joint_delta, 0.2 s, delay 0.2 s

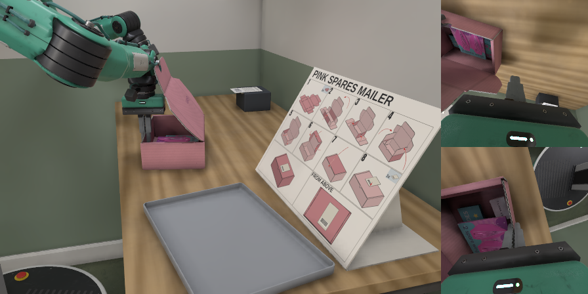R joints 60 5 -98 89 60 -80 -6, 442 98 59, 0 0 -100, -100 -8 0, 3. L joints -16 48 -2 132 35 -74 41, 441 349 166, 49 -9 -86, -10 98 -17, 0. Torso joints 787. Base. Camera 697 -945 436, -4 93 -36, 100 4 0

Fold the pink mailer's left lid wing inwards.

R500500500498501501498498 L376369536520377736488500 B500500500
